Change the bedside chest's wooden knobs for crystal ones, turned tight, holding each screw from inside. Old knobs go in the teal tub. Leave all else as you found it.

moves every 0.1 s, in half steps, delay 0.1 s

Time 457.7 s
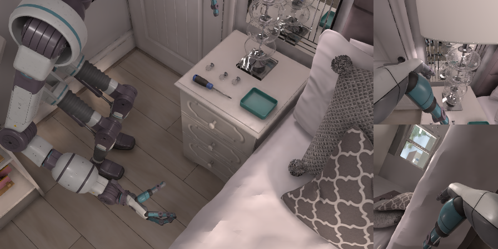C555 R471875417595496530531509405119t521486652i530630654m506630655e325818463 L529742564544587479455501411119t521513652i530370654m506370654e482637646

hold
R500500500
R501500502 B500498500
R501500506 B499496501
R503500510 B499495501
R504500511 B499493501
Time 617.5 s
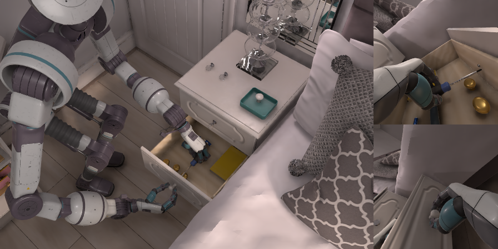C555 R471915447565500576575518436022t522536653i535579654m510578655e340835400 L503912488514598488422518560025t521466653i534422654m509419654e399851594

L495498496
L495498496
R500500500 L500500500
hold
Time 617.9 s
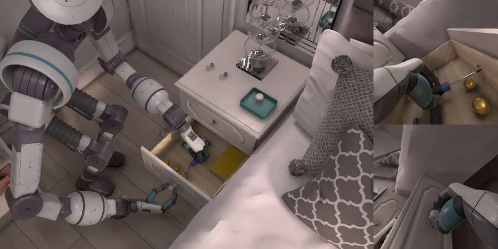C555 R471915448565500576575518436022t523536653i535579654m510578655e340835401 L503912488514598488422518560025t521466653i534422654m509419654e398851594

hold
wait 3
L503498505
L507498508
L511492503
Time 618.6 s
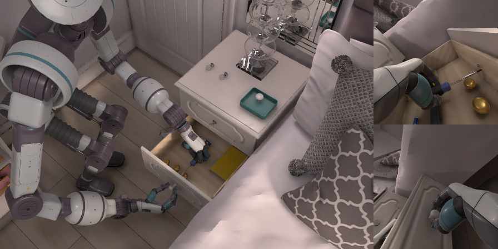C555 R471915447565500576575518436022t523537653i535579654m510578655e340835401 L504912489514598488422518560025t521466653i534423654m509419654e399851594

L512486493
L511486491
L506492494t505461485m499516494
L500496496
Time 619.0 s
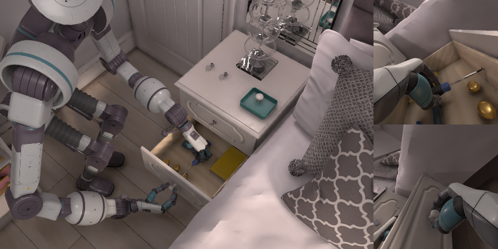C555 R471915447565500576575518436022t523536653i535579654m510578655e340835401 L506910487514598488422518560025t521466653i534422654m509419654e401851594

L496498493
hold
L496500497
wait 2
L498500501
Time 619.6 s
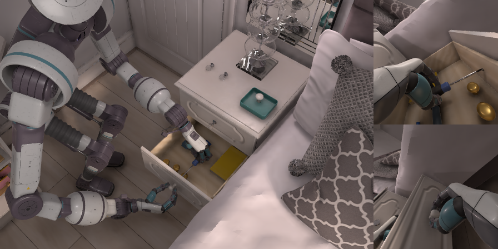C555 R471915447565500576575518436022t523536653i535579654m510578655e340835401 L506909487514598488422518560025t521466653i534422654m508419654e401851593

L500500504
L498500501
L498500497t505461485i497518494m500516494
hold
hold
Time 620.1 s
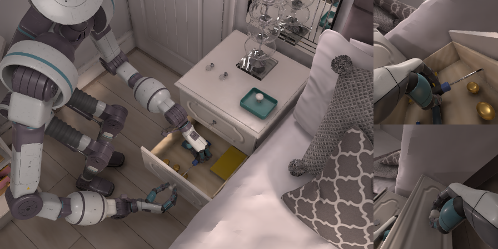C555 R471915447565500576575518436022t523536653i535579654m510578655e340835401 L506910487514598488422518560025t521466653i533422655m509419654e401851593

hold
L498500501
L500502504
L498502501
L496500497
hold
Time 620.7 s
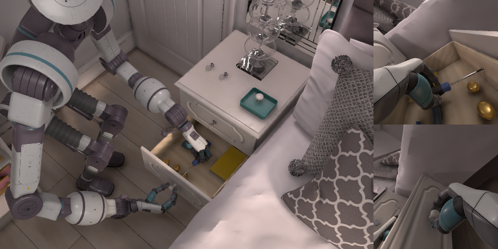C555 R471915447565500576575518436022t523536653i535579654m510578655e340835401 L505910487514598488422518560025t521466653i533422655m509420654e400851593

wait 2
L499500498
L499500498496500497500
L496500497494500494500
L495500498493500492500
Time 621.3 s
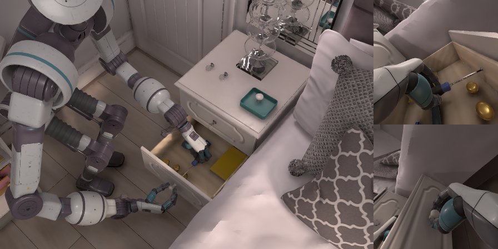C555 R471915447565500576575518436022t523536653i535579654m510578655e340835401 L505910487515598487422520559025t521466653i533422655m509420654e399851593

L496498497493500492500
L496500497494500494500
hold
hold
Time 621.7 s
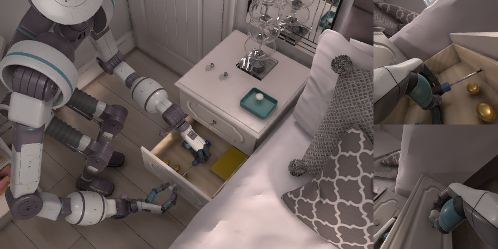C555 R471915447565500576575518436022t523536653i535579654m510578655e340835401 L505910487520597483423526558025t521466653i533422655m509419654e396851594

hold
R499500498472500465500
R501500497441500430500
R500498500427500414500
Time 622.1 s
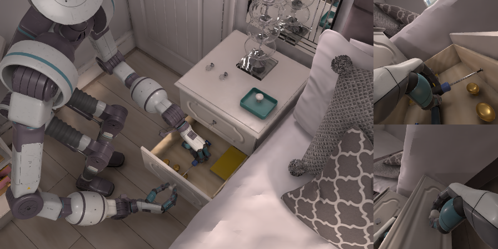C555 R471915447565500576576496435022t524536653i535579654m510578655e345839406 L505910487520597483423526558025t521466653i533422655m509419654e396851594

R500498500428500412500t502535486m498483492
R500500500429500414500
R498500501435500420500
R498498501459498447500
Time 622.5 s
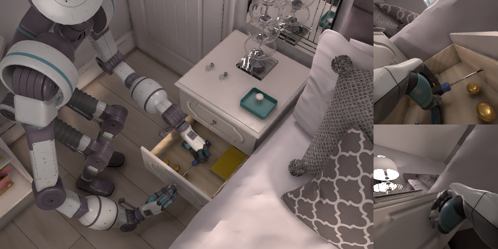C555 R471915447566501575549424458021t523537653i534579654m509578655e367847417 L505910487520597483423526558025t521466653i533423655m509419654e396851594

hold
L496498497
R498498501500498500500
R500500500500500500500
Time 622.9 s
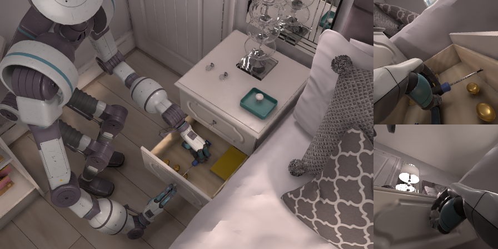C555 R471915447565500576537413468021t522536653i534578654m508578655e371848418 L505910487520597483423526558025t521466653i533422655m509419654e396851594

hold
Lt507461485i497518493
hold
Rt503530490i497485495m500485494
Rt501513496i499494498m500493497
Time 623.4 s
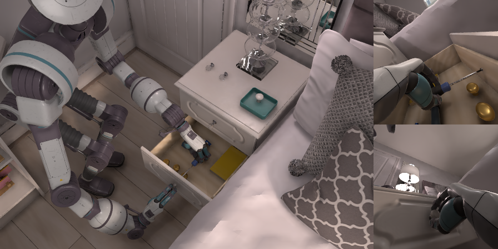C555 R471915447565500576537413468022t522536653i534579654m509578655e371848418 L505910487520597483423526558025t521466653i533422654m509420654e396851594

R498498501501498502500t500499500i501500500m499500500
Ri500501500m499500500
Rm500501500
R498500501519500522500t500501500i500501500
R500500500543500552500t501499500i500502500m500502500
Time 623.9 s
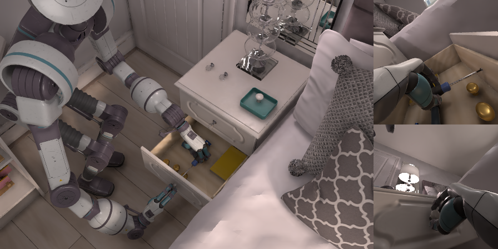C555 R471915447565500576539414467026t522534653i534580654m508580655e369848417 L505910487520597483423526558025t521466653i533422654m509420654e396851594

R497500499557500569500t500495499i500506500m500507499
R497500499561502573500t500491500i499510500m501511499
R499500498562502575500t500492500i499510500
R499498498562502575500i499505500 L499500498
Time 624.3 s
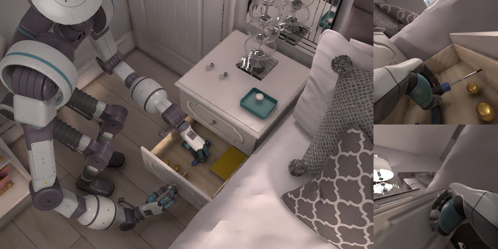C555 R471915448564500577574471439044t522526653i534590654m509590654e348842410 L505910487520596483423526558025t521466653i533422654m509420654e396851594

R497498499561502573500
R497500499561502573500 L498498497
R500500500560500574500
R498500501559500573500
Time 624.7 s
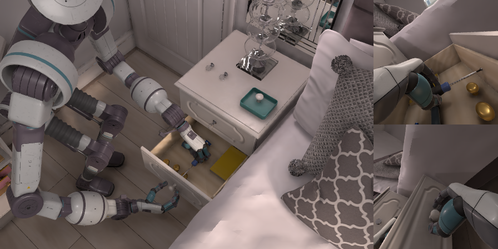C555 R471915447565499576572532439047t522524653i533591654m509592654e339832397 L505910487520596483423526558025t521466653i533422654m509420654e396851594

R503502496539500549500
R506508490514498522500
R510512485
R512514484
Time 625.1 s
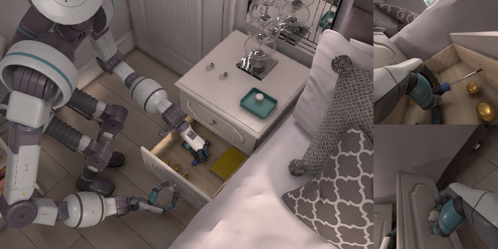C555 R472916446565500576558565451047t522524653i533591654m509592654e342827388 L505910487520597483423526558025t521466653i533422654m509420654e396851594

R506514490t500501500
R499516498
R498518501t500508500
R499518498t500510499
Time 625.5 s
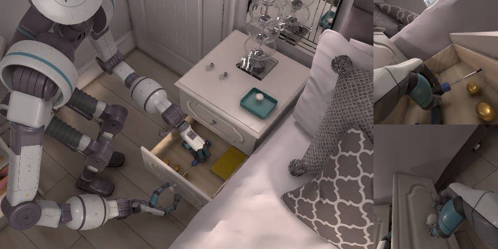C555 R472919445564500577558565451053t522518653i533591654m509592654e344828388 L505910487520597483423526558025t521466653i533422654m509420654e396851594

R501512497t500511499
Rt501513499
Rt503513499
Rt504512499
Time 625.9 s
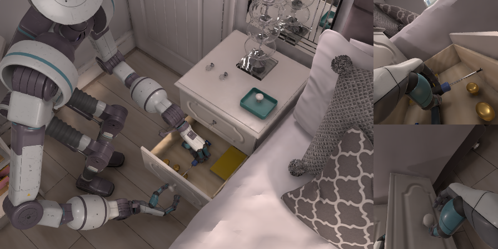C555 R472921446564500577559564451050t518521653i533591654m509592654e345828389 L505910487520596483423526558025t521466653i533422654m509420654e396851594

Rt505512499
R504500495t506512499
Rt507511499
Rt508511499
